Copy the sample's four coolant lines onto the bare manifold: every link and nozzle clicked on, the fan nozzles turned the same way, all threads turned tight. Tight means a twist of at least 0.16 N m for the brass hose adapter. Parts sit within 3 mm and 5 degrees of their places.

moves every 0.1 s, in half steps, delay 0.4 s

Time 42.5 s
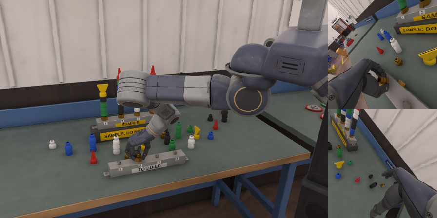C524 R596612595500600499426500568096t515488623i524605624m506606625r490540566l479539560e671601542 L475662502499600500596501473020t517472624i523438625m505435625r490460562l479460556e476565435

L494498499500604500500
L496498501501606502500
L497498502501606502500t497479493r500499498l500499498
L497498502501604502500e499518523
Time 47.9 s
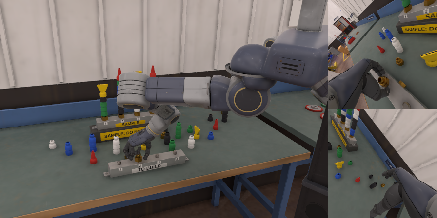C524 R596612595500600499426500568096t515488623i524605624m506606625r490540566l479539560e671602542 L474662502498600500600502497040t515481624i523426625m507426625r490460566l479460560e478569440

Lt500496500i500505500
Lt500496500i500505500m499500500
L502498499500504500500t500496499i500502499m500502499
L502498499500524500500t501488497i499505498m499506498r500500497l500500498
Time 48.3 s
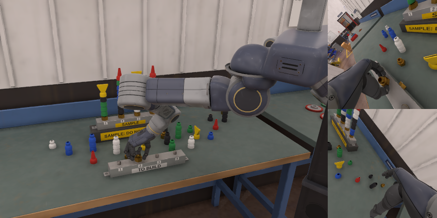C524 R596612595500600499426500568096t515488623i524605624m506606625r490540566l479539560e671601542 L474662502498600500600502503028t515475624i523432625m507432625r490460566l479460560e478570441

L499500498500550500500t502480494i499509497m500510496e492472471
L498500497500576500500t501487496i499507498m500507497r500500497l501500497
L498498497501598502500t500486496m500506498r500500497
L498498497501608502500t499484496i499505499m500507498r500500497l501500498
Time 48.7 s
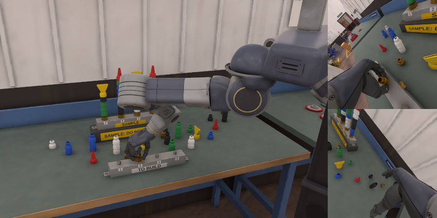C524 R596612595500600499426500568096t515488623i524605624m506606625r490540566l479539560e671602542 L474662502498600499600502499025t515474624i524434626m506433625r490460566l479460560e477569439

L498498497500610500500t499482494i499506498r500500497l500500498e501448456
L496498498500610500500t499481494m500508497r500500497l500500498
L497498500501610502500l500500498
L496498501501610502500t498481494r500499497l500500498
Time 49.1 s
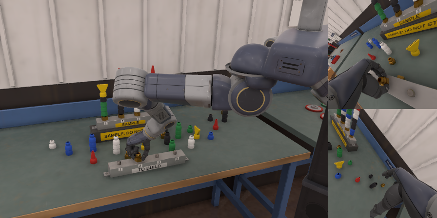C524 R596612595500600499426500568096t515488623i524605624m506606625r490540566l479539560e671601542 L475662502499600501581502441021t517472624i523437625m506436624r490460562l479460556e476560427

L497498502500610500500l500499498e501500533
L497498502500610500500e495544511
L497498502500610500500e494576512
Re498502501 L497498502500608500500t496480494m500506498r499499499l500499499e500586527
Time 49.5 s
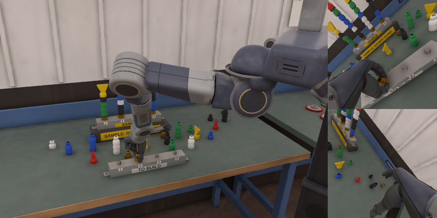C524 R596611594500600499426500568096t515488623i524605624m506606625r490540566l479539560e671602542 L475662502500600502510502401020t517472624i523438624m506436624r491460559l479460554e477550428

L497498502498608501500e510580556
L497500502498608501500
L500500503500604500500m500508497r500499499e531552603
L502498503500586500500
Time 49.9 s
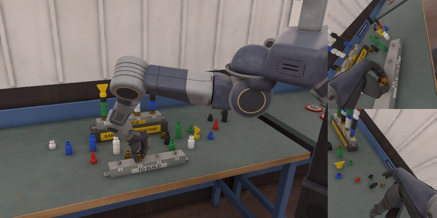C524 R596611594500600500426500568096t515488623i524605624m506606625r490540566l479539560e670602542 L475662502502600502433502426020t518472624i523438624m506436624r491459557l479459552e476563432

L503498505500564500500
L503498505500536500500t495483494i499507498r500499499l500500499
hold
hold
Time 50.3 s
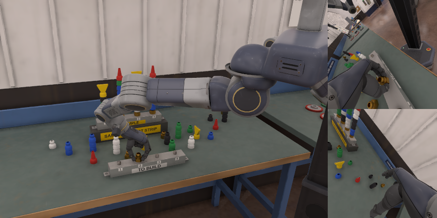C524 R596612595500600499426500568096t515488623i524605624m506606625r490540566l479539560e670602542 L474662501502600500400502496020t518471624i524437625m507435625r490458556l478458552e481574450

hold
Lt496487496i499505499m499507498
L505498504503498500500t499495499i500502500m500502499
Lt500501500i500499500m500499500
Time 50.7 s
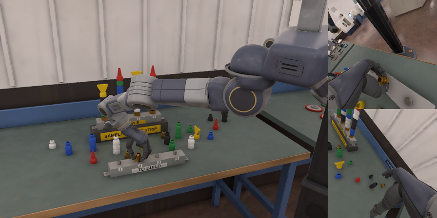C524 R596611594500600500426500568096t515488623i524605624m506606625r490540566l479539560e670602542 L474662501502600499402502518020t517471624i524437625m507435625r490457555l478458551e484575455

L503500505500496500500t500502500i500498500m500498500
L503500505500492500500t500503500i500496500m500497500
L504498502503482500500t500504500i500496500m500496500
L503498500503458500500t499507500i499492500m500493500r500502503l501502502
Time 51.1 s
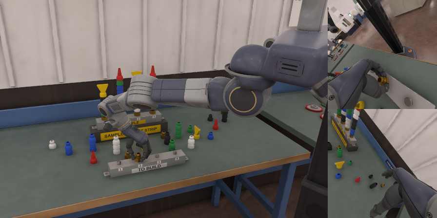C524 R596611595500600500426500568096t515488623i524605624m506606625r490540566l479539560e670602542 L474662501502600500402502518022t517472624i524437625m507435625r490457555l478458551e483574454

L500500497500430500500t498507500i499492500r500502506l501502505
L499500496500408500500t498504500i500495500r500501505l500501504
L498498497502394499500t499501500r500501507l500501503
L499496498503388500500l500500503
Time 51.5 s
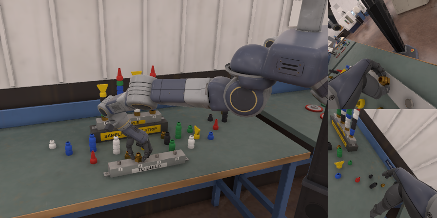C524 R596612595500600499426500568096t515488623i524605624m506606625r490540566l479539560e671602542 L475662502502600500400502507030t517476624i524432625m507431625r490457555l478459551e481574450

L500498497503386500500r500500504l500500503
L502498499503388500500r500500502l500499503
L500498500502394499500l500500502
L502498499502418499500
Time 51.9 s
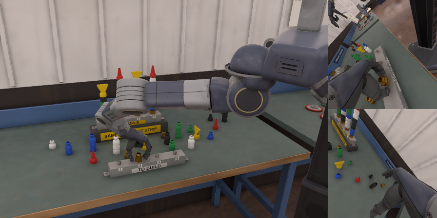C524 R596611595500600499426500568096t515488623i524605624m506606625r490540566l479539560e671602542 L475662502501600500421501439040t515481624i524426625m507426625r490460563l478461555e476568427

L500500500501442502500l501501501
L501500502501454502500
L500498500503458500500
L500496500503458500500e505480535
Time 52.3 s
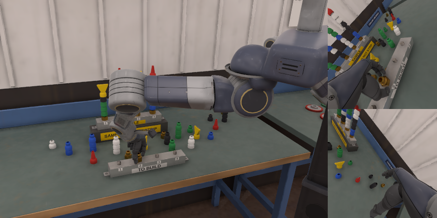C524 R596611594500600500426500568096t515488623i524605624m506606625r490540566l479539560e670602542 L475662502501600501490502401040t515481624i524426625m507426625r490460566l478460559e476556421

L500498500500444500500e504492534
L499500498500420500500e501512529
L498500497500404500500e494550509
L501500494499396498500e494570512
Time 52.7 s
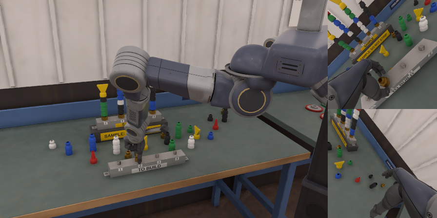C524 R596612595500600499426500568096t515488623i524605624m506606625r490540566l479539560e670602542 L475662502500600503526503403040t515481624i524426625m507426625r490460566l479461559e477548430

L501502494499396498500
L502500499500408500500e504574534
L502500499500426500500
L500500497500460500500
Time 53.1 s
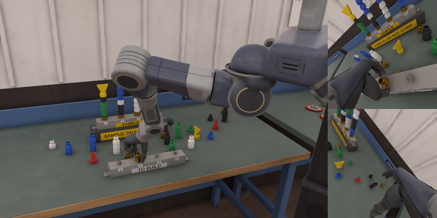C524 R596612595500600499426500568096t515488623i524605624m506606625r490540566l479539560e670602542 L474662502499600502578502437040t515481624i524426625m507426625r490460566l479461559e476556434

L499498498500488500500
hold
hold
hold
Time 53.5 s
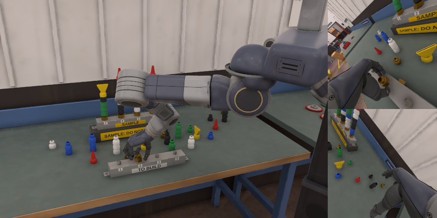C524 R596612595500600499426500568096t515488623i524605624m506606625r490540566l479539560e670602542 L475662502499600500600501494040t515481624i524426625m507426625r490460566l479461559e477568440

hold
L502500499501492502500t500495500i500504500m500505500
L500500497501484502500
L500500497500488500500i500504500
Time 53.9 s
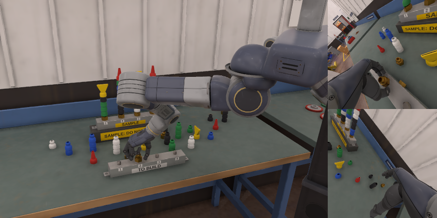C524 R596611595500600499426500568096t515488623i524605624m506606625r490540566l479539560e670602542 L474662502499600500600501496040t515481624i524426625m507426625r490460566l479461559e477568440

Lt499496500i500504500m500505500
Li500504500m500505500
Lt500496500i500504500
Lt500496500i500504500m499500500
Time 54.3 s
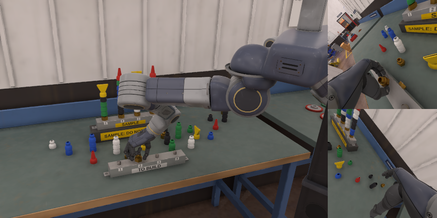C524 R596612595500600499426500568096t515488623i524605624m506606625r490540566l479539560e670602542 L474662502498600500600502503032t516477624i524430625m507431625r490460566l479461559e478569441

Lt500501500i500504500
Lt500499500i499499500m500501500
Lt501490498i499503499m500506498r500500499l500500499
Lt502480495i498508498m500510497r500500497l500500497
L500498497500504500500l501500497
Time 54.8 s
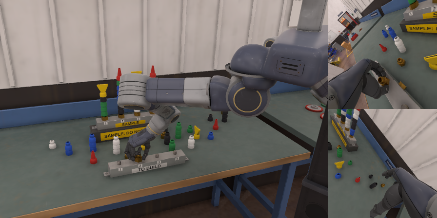C524 R596612595500600499426500568096t515488623i524605624m506606625r490540566l479539560e670602542 L474662502498600500600502503026t515475625i524434625m506433625r490460566l479461559e478569441

L500498497500522500500t502481495i499509498m500510497r500500497
L499498498500548500500t502481494m500510496r500500497l501499497e492474471
L499498498500576500500i499509497e489478439
L499498498501598502500t501479493i499510497m499510496r500500497e488462430
L499498498501608502500t501477492r500500497l500500498
L499498498500608500500t501474491i498511497m500511496l500500498e501440463
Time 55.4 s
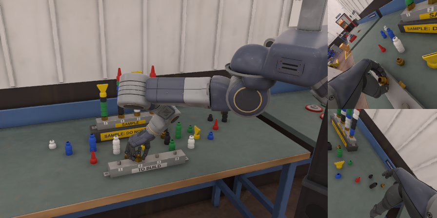C524 R596612595500600499426500568096t515488623i524605624m506606625r490540566l479539560e670602542 L474662502499600500600501491022t516473625i524435625m506435625r491460563l479461556e477567438

L499498498500608500500r499499498l500500498
L498498501501610502500t499475491m500511495r499499498l500499498
L498498501501610502500
L498498501500608500500e501502529
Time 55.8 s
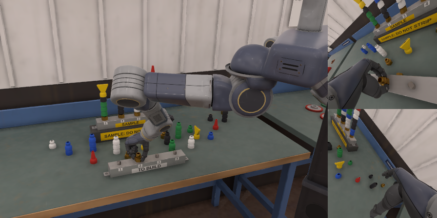C524 R596611594500600499426500568096t515488623i524605624m506606625r490540566l479539560e670602542 L475662502499600501567502426021t517472624i524437625m505436625r491460559l479460553e476557425

L498498504500608500500i499509497r500498499l500499499e495542518
L500498503500608500500e494574512
Re498500501 L500498503500608500500t497475491m500510496e498588526
L498498501498604501500t494475491r500499499e506584554
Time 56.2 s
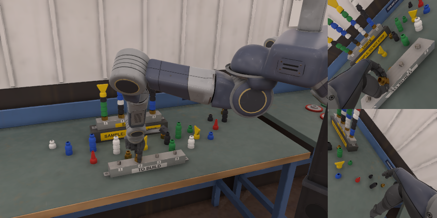C524 R596611594500600500426500568096t515488623i524605624m506606625r490540566l479539560e670602542 L475662502500600502490502400020t517472624i523437625m505437625r490460557l479459551e476551429

L500498500498586501500t491477492
L503498500500562500500t488478492i498510497
L503498500500534500500
L503498500500514500500t485479491
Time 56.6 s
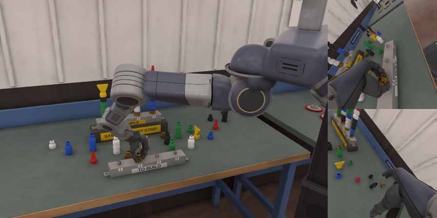C524 R596611594500600500426500568096t515488623i524605624m506606625r490540566l479539560e670602542 L475662502502600501421502439018t523470624i524437625m505437624r490458556l478458551e476567434

Lt483479491i499511496m502510496
hold
hold
L503498500500502500500
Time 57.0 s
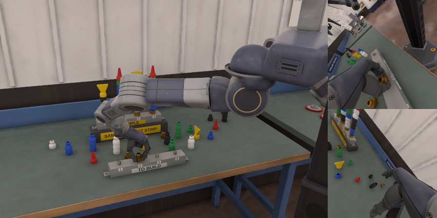C524 R596612595500600499426500568096t515488623i524605624m506606625r490540566l479539560e670602542 L475662502502600500404502473017t525469624i523436625m504437624r490457556l478458550e478571442

hold
Lt493490497i500505498m501505498
L502498499500502500500t500499500i500500501m499500500
Lt500501500i500498500m500498500
L502498499t499503500i500497500m500497500
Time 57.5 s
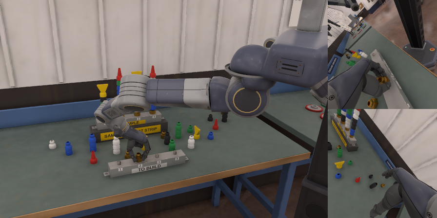C524 R596611595500600499426500568096t515488623i524605624m506606625r490540566l479539560e670602542 L475662502502600501404502473018t526469624i524436625m505437624r490457556l478458550e478571442

L502496499t498504500i500496500m500496500
L502490499t495508500i500493500m500492500r500501502l500501501
L502478499500486500500t491508500m501493500r500502506l500501503
L500466497500458500500t488508500i500496500r500501505l501502506
L498462497500432500500t492503500r500501503l500501504
L499466496500412500500t497500501m501499501r500501505
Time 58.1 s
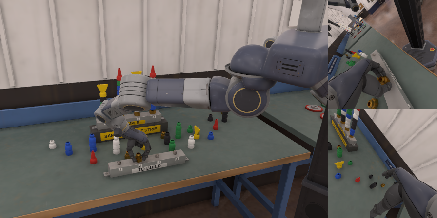C524 R596611595500600499426500568096t515488623i524605624m506606625r490540566l479539560e670602542 L475662502502600501403502474025t526474624i524433625m505434625r490457556l478458550e478570442

L500476497502402499500r500501505l500500502
L500488497503400500500i500499500
L500496500501400502500t500499500
L501498502502400499500l500500502
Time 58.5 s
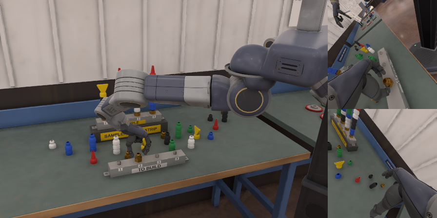C524 R596612595500600499426500568096t515488623i524605624m506606625r490540566l479539560e670602542 L475655502501600501420501440039t515481624i524428625m506428625r490459561l478460555e476561427

L501498502502414499500
L500498500501438502500
L500496500501454502500l501500501
L499496498503460500500e507484531
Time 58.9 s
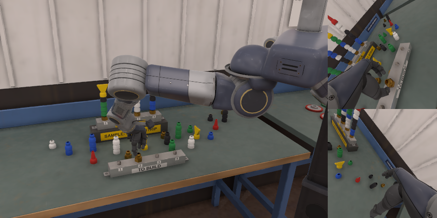C524 R596611594500600500426500568096t515488623i524605624m506606625r490540566l479539560e670602542 L475653502501600501484501401038t515480625i524427625m506427626r490460566l478460557e477547422

L499498498501460502500e502500520
L499500498500446500500e501504526
L500500500500422500500e496522525
L500500497500414500500e488550511
